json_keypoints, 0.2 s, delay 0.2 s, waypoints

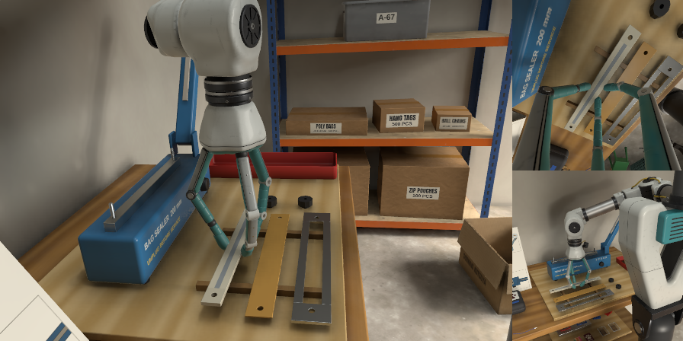R 476 57 42, 0 0 -100, -100 0 0, 27, tips 0 -23 200, 16 11 199, -15 10 199. Base. Camera 351 551 349, 18 -91 -36, -98 -17 -6
{"arm": {"points": [475.5, 57.2, 162.1, 499.3, 57.3, 42.2, 452.1, 57.1, 42.1], "thumb": [0.0, -22.6, 199.6], "index": [16.2, 10.6, 198.5], "middle": [-15.4, 9.5, 199.0]}, "base": [0.0, 0.0, 0.000]}

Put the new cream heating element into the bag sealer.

{"arm": {"points": [508.7, 42.1, 212.1, 524.8, 42.4, 92.1, 492.6, 42.7, 92.1], "thumb": [0.0, -14.7, 197.4], "index": [16.2, 4.6, 197.5], "middle": [-13.1, 3.8, 197.7]}, "base": [0.0, 0.4, 0.000]}
